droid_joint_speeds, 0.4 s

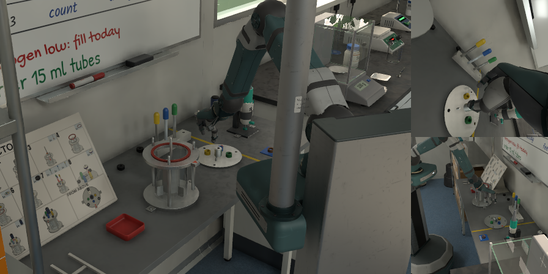R joints -8 51 102 -21 -19, 680 86 126, 23 -17 -96, 91 39 15, 24, tips 15 20 125, 15 73 126, 6 43 74. Torso joints 747. Base. Camera -896 620 956, 85 -28 -45, -30 -95 2

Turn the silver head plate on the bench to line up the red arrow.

[0.10, 0.32, -0.36, -0.02, -0.78, 0.75, 0.000, 0.000, 0.000, 0.000, 0.000, 0.000, 0.000, 0.000, 0.000, 0.000, 0.000, 0.000, 0.000]
